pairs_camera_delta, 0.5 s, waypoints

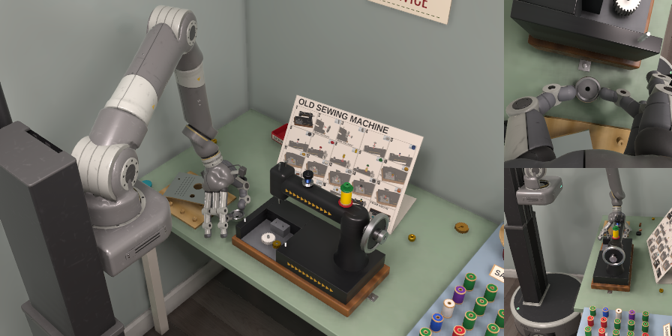R -46 137 1914, 37 87 33, -54 49 -68, 38, tips 0 -32 158, 30 107 170, 0 29 160, -30 111 168. Base. Camera 1321, -2 -78 -62

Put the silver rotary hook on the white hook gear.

position x=+19 y=-40 z=-90 rotation rx=+0.2 ry=-9.4 rz=-8.9 grip=-15 thumb thumb_x=+0 thumb_y=+5 thumb_z=-2 index index_x=+0 index_y=-10 index_z=+5 middle middle_x=+0 middle_y=-7 middle_z=-3 ring ring_x=+0 ring_y=-12 ring_z=+6
